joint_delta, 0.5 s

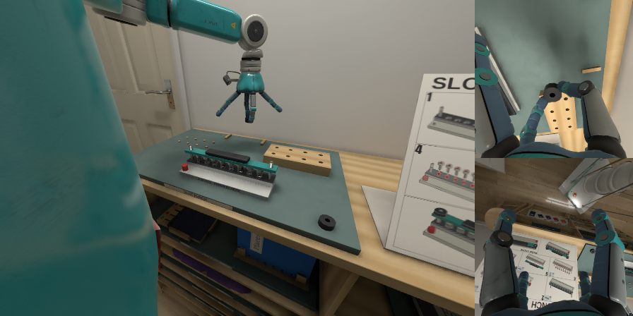R joints 127 60 -104 112 -54 76 155, 383 -167 317, 0 0 -100, 0 100 0, 126, tips 0 -73 123, 72 0 123, 0 72 123, -72 0 123. L joints 68 85 -73 93 -84 79 88, 455 474 142, 1 0 -100, 42 91 1, 24, tips 0 16 123, 98 0 106, 0 -21 125, -102 0 103. Torso joints 484. Base. Head 55 28. Camera 129 75 265, 51 72 -47, 82 -57 0

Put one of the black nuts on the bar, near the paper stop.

R500501500501499500500500m500500500 L416718503773509407620485t500497498i500500500m500506498r500500500 B500500500 E499500
